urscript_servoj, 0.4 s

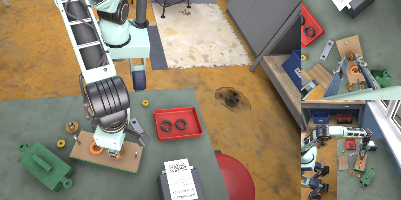R joints 28 42 44 78 -29 72 -53, 600 -11 87, 0 0 -100, 94 -34 0, 30. Torso joints 238. Base. Camera 798 14 660, -53 15 -84, 13 99 9
servoj([0.4930, 0.7256, 0.7761, 1.3587, -0.5076, 1.2559, -0.9191])
rq_move(199)
set_torso([0.238])
set_base([0.000, 0.000, 0.0000])

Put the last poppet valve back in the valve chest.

servoj([0.5990, 0.6294, 0.8038, 1.4045, -0.4528, 1.2936, -0.9986])
set_base([0.000, 0.000, -0.0001])
